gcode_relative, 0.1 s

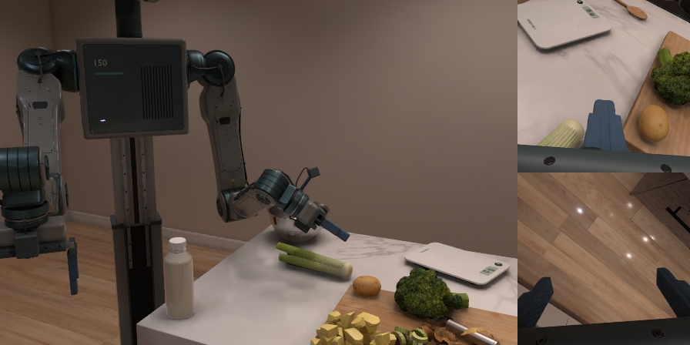R 725 -240 164, 0 0 -100, 0 100 0, 110. L 567 423 124, 37 75 -55, 93 -33 18, 0. Camera 1569 -141 552, -92 32 -23, 33 94 0

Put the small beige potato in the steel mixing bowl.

T2 G91 G1 X4.8 Y-1.9 Z-1.0 A-0.1 B0.6 C0.0 S40.0
